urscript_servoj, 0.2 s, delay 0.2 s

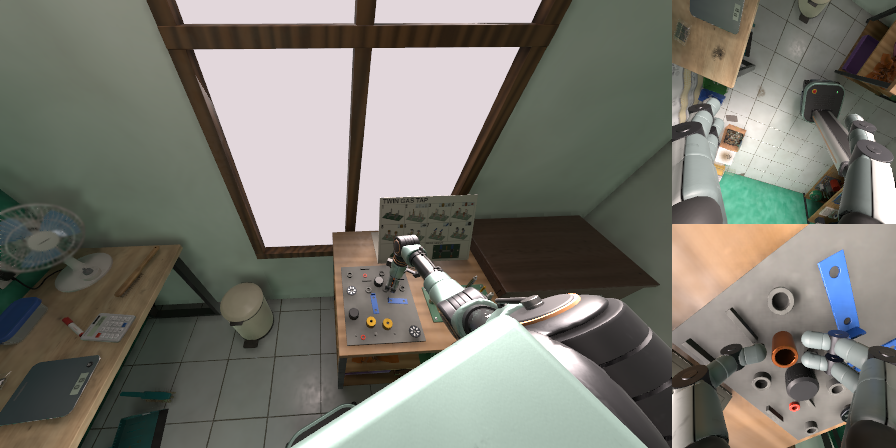R joints 15 25 54 28 -76 -143, 447 -450 22, -4 6 -100, -61 79 7, 33, tips 0 -25 129, 12 24 130, -12 25 131. L joints 24 82 114 -87 115 -63, 389 453 521, 1 -1 -100, 0 -100 1, 126, tips 0 75 145, 12 -74 147, -12 -74 147. Torso joints 899. Base. Head -26 46. Camera 126 -34 862, 63 -30 -72, -43 -90 0
servoj([0.2636, 0.4419, 0.9468, 0.4954, -1.3184, -2.5045]) # right
rq_move(189) # right
set_thumb([0.000, -0.025, 0.129]) # right
set_index([0.012, 0.024, 0.130]) # right
set_middle([-0.012, 0.025, 0.131]) # right
servoj([0.4274, 1.4284, 1.9938, -1.5127, 1.9993, -1.1039]) # left
rq_move(0) # left
set_thumb([0.000, 0.075, 0.145]) # left
set_index([0.012, -0.074, 0.147]) # left
set_middle([-0.012, -0.074, 0.147]) # left
set_torso([0.899])
set_base([0.000, 0.000, 0.0000])
set_head([-0.4490, 0.8008])

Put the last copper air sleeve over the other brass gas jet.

servoj([0.2630, 0.4418, 0.9480, 0.4949, -1.3187, -2.5040]) # right
rq_move(213) # right
set_thumb([0.000, -0.020, 0.129]) # right
set_index([0.012, 0.017, 0.130]) # right
set_middle([-0.012, 0.017, 0.131]) # right
servoj([0.4264, 1.4297, 1.9939, -1.5121, 1.9982, -1.1041]) # left
